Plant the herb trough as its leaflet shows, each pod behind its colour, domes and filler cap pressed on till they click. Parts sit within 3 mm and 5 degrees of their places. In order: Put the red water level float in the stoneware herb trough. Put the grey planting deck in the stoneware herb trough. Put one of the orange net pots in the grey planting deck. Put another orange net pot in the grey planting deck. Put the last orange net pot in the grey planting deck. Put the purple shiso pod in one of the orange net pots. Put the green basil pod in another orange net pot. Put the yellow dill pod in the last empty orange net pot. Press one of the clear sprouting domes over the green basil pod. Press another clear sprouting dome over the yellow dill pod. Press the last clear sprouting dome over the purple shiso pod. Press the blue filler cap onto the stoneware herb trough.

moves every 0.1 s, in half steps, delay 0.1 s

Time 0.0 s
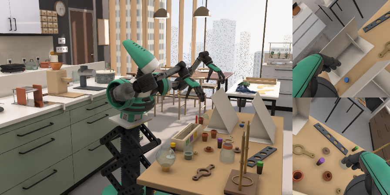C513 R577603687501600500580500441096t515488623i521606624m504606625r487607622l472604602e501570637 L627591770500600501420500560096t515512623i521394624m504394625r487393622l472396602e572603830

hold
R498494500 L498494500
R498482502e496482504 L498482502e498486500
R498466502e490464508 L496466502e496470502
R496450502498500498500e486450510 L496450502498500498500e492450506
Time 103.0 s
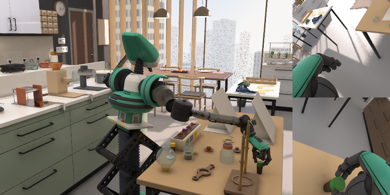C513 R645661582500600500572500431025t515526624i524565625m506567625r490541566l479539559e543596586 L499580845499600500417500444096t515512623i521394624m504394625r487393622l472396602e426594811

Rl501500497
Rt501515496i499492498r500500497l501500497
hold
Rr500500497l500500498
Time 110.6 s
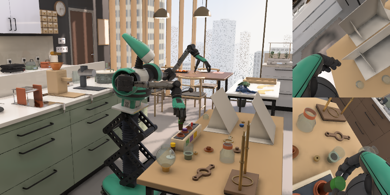C513 R555634667500600500518500402022t515528624i523565625m506566625r490543556l478542551e469576664 L618580847500600501410500544096t515512623i521394624m504394625r487393622l472396602e553594894

hold
hold
hold
R500510500
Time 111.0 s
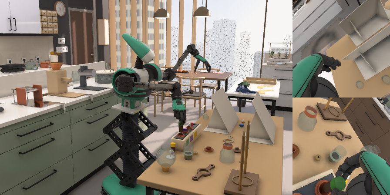C513 R555635667500600500518500402022t515528624i523565625m506566625r490543556l478542551e469576664 L618580847500600501410500544096t515512623i521394624m504394625r487393622l472396602e553594894

R498520500498500498500
R498526500
R500526500
R500534500
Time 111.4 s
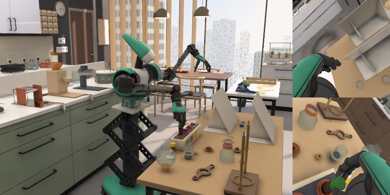C513 R554640667501600499518499402022t515528624i523565625m506566625r490543556l478542551e470578664 L618580847500600501410500544096t515512623i521394624m504394625r487393622l472396602e553594894

R500540500t501515496i499492498
R498542500
R500538500
R500532500
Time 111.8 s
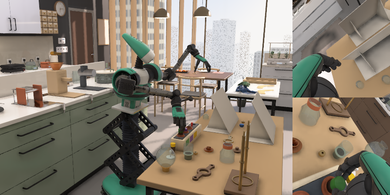C513 R554648667501600499518499402022t515528624i523565625m506566625r490543556l478542551e471580663 L618580847500600501410500544096t515512623i521394624m504394625r487393622l472396602e553594894

R500522500
R498510500
hold
hold
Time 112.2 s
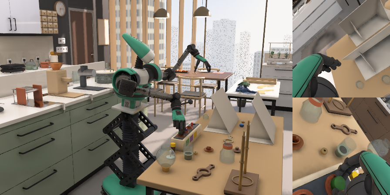C513 R554651667501600499518499402022t515528624i523565625m506566625r490543556l478542551e471581663 L618580847500600501410500544096t515512623i521394624m504394625r487393622l472396602e553594894

R500500500
Rt501511497i499494498m500495498
Rt500504499i500498499m500498499
Rt500499500i500501500m500501500
Rt500499500i500501500m500501500
Rt500498500i500502500m500502500
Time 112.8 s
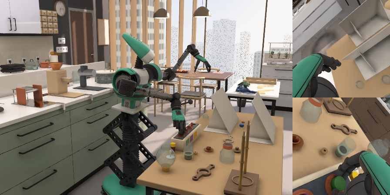C513 R554652667501600499518499402026t515526624i523566625m506568625r490543556l478542551e471581663 L618580847500600501410500544096t515512623i521394624m504394625r487393622l472396602e553594894

Rt500498500i500503500m500502500
R500498500t500494500i500507500m500506500r500499501l500499501
Rt500492500i500509500m500509500r500500503
Ri500508500r500499504l500499504
Rt500495500r500500505l501497505
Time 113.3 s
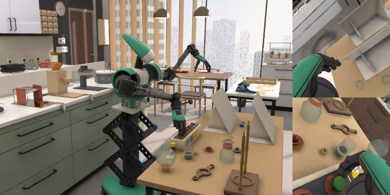C513 R555651667501600499518499402042t515519624i524575625m506576625r490542558l478541552e471581663 L618580847500600501410500544096t515512623i521394624m504394625r487393622l472396602e553594894

Rr500498506l501498506
Rr500500504l501499504
Rr500500502l500501503
R500498500r500500502l501500502
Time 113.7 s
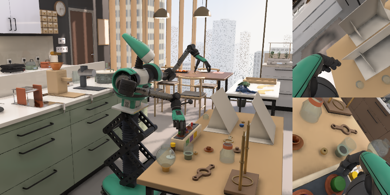C513 R555651667501600499518499402046t515516624i524577625m506577625r490542564l478539558e471581663 L618580847500600501410500544096t515512623i521394624m504394625r487393622l472396602e553594894

R498492498
R494480492500498500500
R486470480500494502500r500499501
R468478452500488502500
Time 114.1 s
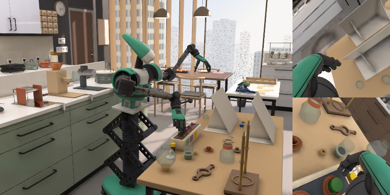C513 R553648665500600499519499402046t515516624i524577625m506577625r490541566l479539559e468580663 L618580847500600501410500544096t515512623i521394624m504394625r487393622l472396602e553594894

R451494428502482500500
R443510419502478500500
R447520425502478500500
R464532450500484500500
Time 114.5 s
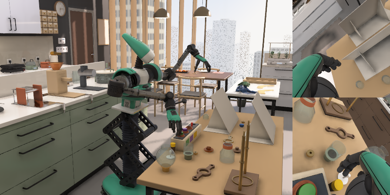C513 R543649650500600500533500406046t515516624i524577625m506577625r490540566l479539559e450584664 L618580847500600501410500544096t515512623i521394624m504394625r487393622l472396602e553594894

R482538474500490500500
R496528492
hold
hold
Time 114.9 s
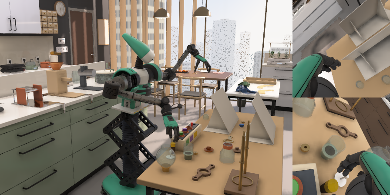C513 R541654647500600500537500407046t515516624i524577625m506577625r490540566l479539559e448585664 L618580847500600501410500544096t515512623i521394624m504394625r487393622l472396602e553594894

hold
R498514502
R498528502
R498534500
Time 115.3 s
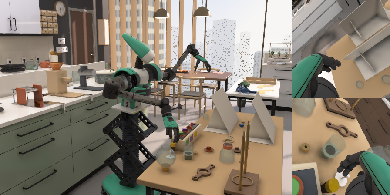C513 R541657647500600500537500407046t515516624i524577625m506577625r490540566l479539559e448585664 L618580847500600501410500544096t515512623i521394624m504394625r487393622l472396602e553594894

R498528500
R498518500
hold
hold
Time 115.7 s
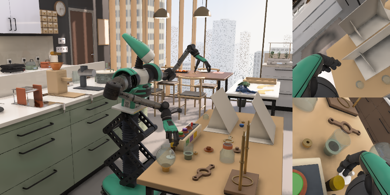C513 R540661647500600500537500407046t515516624i524577625m506577625r490540566l479539559e449586664 L618580847500600501410500544096t515512623i521394624m504394625r487393622l472396602e553594894

hold
Rt500505500i500496500m500496500
hold
Ri500496500
Rt500503500i500496500m500496500
Rt500503500i500496500m500496500
Rt500503500
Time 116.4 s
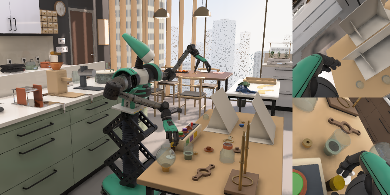C513 R540661647500600500537500407035t515521624i524572625m506572625r490540566l479539559e449586664 L618580847500600501410500544096t515512623i521394624m504394625r487393622l472396602e553594894

Rt500503500i500496500m500496500
Rt500503500m500496500
Rt500503500i500496500
Rt500503500i500496500m500496500
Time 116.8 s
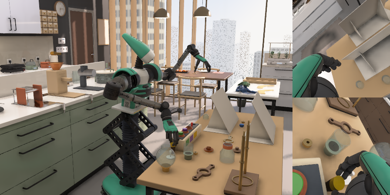C513 R540661647500600500537500407028t515525624i524567625m506567625r490540566l479539559e449586664 L618580847500600501410500544096t515512623i521394624m504394625r487393622l472396602e553594894

Rt500499500m500496500
Rt500501500i500501500m500501500
Rt501507498i500499499m500499499r500500499
Rt501515497i499496499m500497499r500500497l500500498
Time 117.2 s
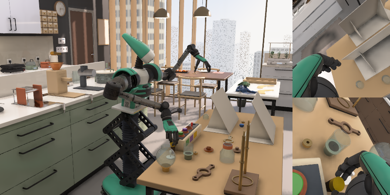C513 R540661647500600500537500407027t515524624i524566625m506566625r490540566l479539559e449586664 L618580847500600501410500544096t515512623i521394624m504394625r487393622l472396602e553594894

Rt501517496i499492498m500493498l501500497
Rm500492497r500500497
Ri499490497m500491496r500500497l501501497
Rm500491497r500500497
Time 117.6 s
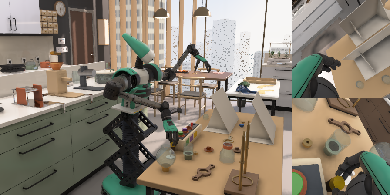C513 R540661647500600500537500407023t515528624i524566625m506566625r490540563l479539557e449586664 L618580847500600501410500544096t515512623i521394624m504394625r487393622l472396602e553594894

Rt501515496r500500497l500500498
Rr500500497l500500498
hold
R500484500i498492498r500501497l500501498
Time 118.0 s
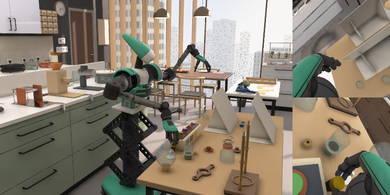C513 R540661647500600500537500407023t515527624i524565625m506565625r490540559l479539554e449586664 L618580847500600501410500544096t515512623i521394624m504394625r487393622l472396602e553594894

R500458500
R502430502
R504412506r500501499l500501499e488480500
R508404516
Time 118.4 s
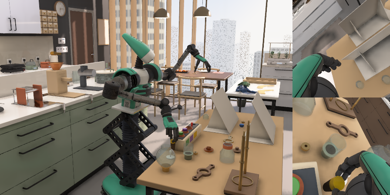C513 R541651647500600500537500407023t515527624i524565625m506565625r490541557l479540552e446584664 L618580847500600501410500544096t515512623i521394624m504394625r487393622l472396602e553594894

R514400526
R522410542r499501499l500501499
R535420556
R543436570
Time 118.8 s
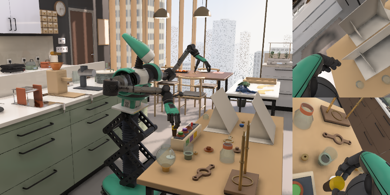C513 R545630655500600500537500407023t515527624i524565625m506565625r490542556l478542551e450580664 L618580847500600501410500544096t515512623i521394624m504394625r487393622l472396602e553594894

R547452580
R549470586
R553484587e580468505
R553492589500500500500e586466511
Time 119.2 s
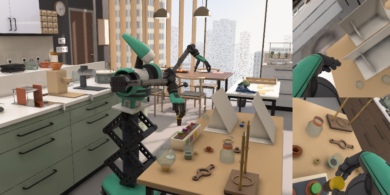C513 R554623670500600500537500407023t515527624i524565625m506565625r490542556l478542551e465573664 L618580847500600501410500544096t515512623i521394624m504394625r487393622l472396602e553594894

R553498589e588470517
R553504589
R553512589
R547526582
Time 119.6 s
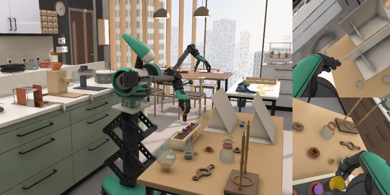C513 R565623689500600500537500407023t515527624i524565625m506565625r490542556l478542551e484569668 L618580847500600501410500544096t515512623i521394624m504394625r487393622l472396602e553593894

R539544570
R526552548
R514552524
R504540508
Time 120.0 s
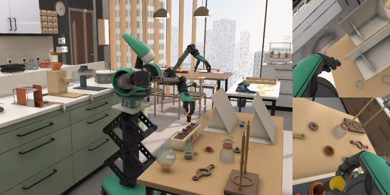C513 R572632702500600500537500407023t515527624i524565625m506565625r490542556l478542551e496571673 L618580848500600501410500544096t515512623i521394624m504394625r487393622l472396602e553593894

R498520500500500500500
hold
R500498500
hold
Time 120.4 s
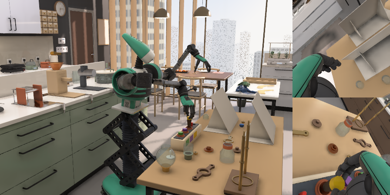C513 R572636702500600500537500407023t515527624i524565625m506565625r490542556l478542551e497572673 L618580847500600501410500544096t515512623i521394624m504394625r487393622l472396602e553594894

R500502500
R498506500502500502500
R498514500
R500520500
R500530500
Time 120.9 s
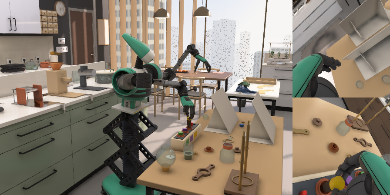C513 R572638702499600501537501407023t515527624i524565625m506565625r490542556l478542551e497574673 L618580847500600501410500544096t515512623i521394624m504394625r487393622l472396602e553594894

R500536500
R498542500
R500542500
R500534500
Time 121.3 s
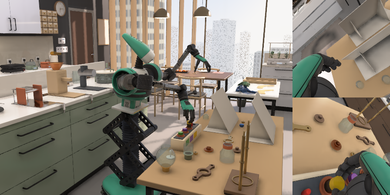C513 R572646702499600501537501407023t515527624i524565625m506565625r490542556l478542551e498577673 L618580847500600501410500544096t515512623i521394624m504394625r487393622l472396602e553594894

R498526500
R498516500
hold
hold
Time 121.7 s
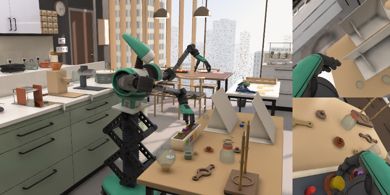C513 R572651702499600501537501407023t515527624i524565625m506565625r490542556l478542551e499579673 L618580847500600501410500544096t515512623i521394624m504394625r487393622l472396602e553594894

hold
Rt501508498i500496499m500496498
Rt500501500i500499500m500499500
Rt500499500i500501500m500501500
Rt500499500i500502500m500502500
Rt500498500i500503500m500503500
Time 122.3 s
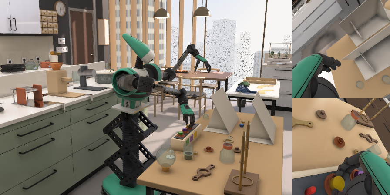C513 R572651702499600501537501407026t515526624i524567625m506567625r490542556l478542551e499579673 L618580847500600501410500544096t515512623i521394624m504394625r487393622l472396602e553594894

Rt500498500i500503500m500503500
Rt500492500i500508500m500509500r500500503l500499503
Rt500487500i500513500m500513500r500499504
Rt500484500i500516500m500516500r501497504l501498506
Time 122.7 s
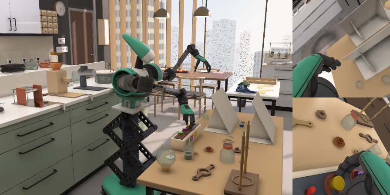C513 R572651702499600501537501407036t515521624i524572625m506573625r490542557l478541552e499579673 L618580847500600501410500544096t515512623i521394624m504394625r487393622l472396602e553594894

Rr500499505l501499503
Rr500500504l500500503
Rt500498500r500500504l500500502
Rr500500502
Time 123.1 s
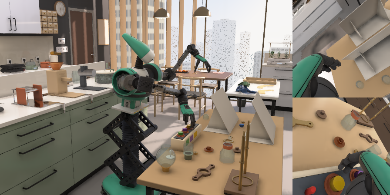C513 R572651702499600501537501407064t515508624i524586625m506586625r490541563l478540557e499579673 L618580847500600501410500544096t515512623i521394624m504394625r487393622l472396602e553594894

Rr500500502
R500498500r500500502l501500501
R500496500
R500482502500498500500
R502462504500494500500l500499501
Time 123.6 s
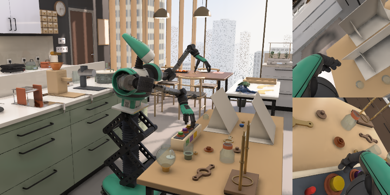C513 R572651702499600501537501407064t515507624i524586625m506586625r490540566l479540559e499578673 L618580847500600501410500544096t515512623i521394624m504394625r487393622l472396602e553594894

R508456520500484500500
R516470542500472500500e510476510
R523486560500464500500e522486516
R525494566500462500500e526496518
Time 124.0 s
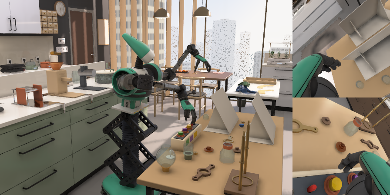C513 R574644708499600501550501413064t515507624i524586625m506586625r490540566l478539559e500574675 L618580847500600501410500544096t515512623i521394624m504394625r487393622l472396602e553593894

R525502568500462500500e526498518
R527498566500462498500e526496520
R525500566502464498500
R525502566502464500500
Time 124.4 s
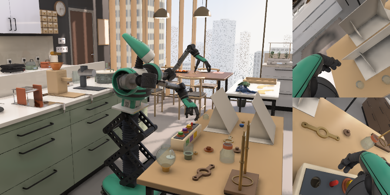C513 R580643722499600500571501430064t515507624i524586625m506586625r490540566l478539559e506574679 L618580847500600501410500544096t515512623i521394624m504394625r487393622l472396602e553594894

R525504566500462500500
R525506566500462498500
R525512564502462498500
R525520562502462498500
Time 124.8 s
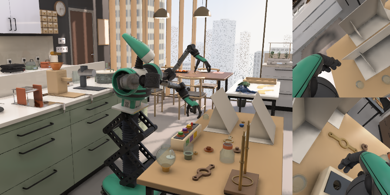C513 R585645736499600500588501452064t515507624i524586625m506586625r490540566l478539559e511575683 L618580847500600501410500544096t515512623i521394624m504394625r487393622l472396602e553593894

R523532556500462498500
R518544548500462498500
R512552534500468500500
R504554518502476500500
